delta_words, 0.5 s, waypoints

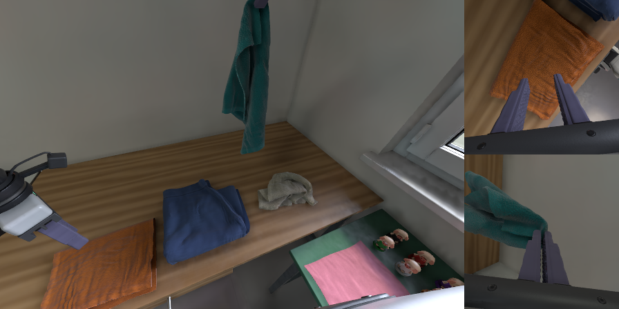R 61 -29 465, -27 58 77, -19 -82 55, 4. L -381 398 144, 0 100 0, 88 0 -48, 40. Base. Head -12 42. Camera 1369, 0 67 74, 100 0 0

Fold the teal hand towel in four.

R right 1 tipaway 0 close 3 L right 1 away 1 B493500437 E501500
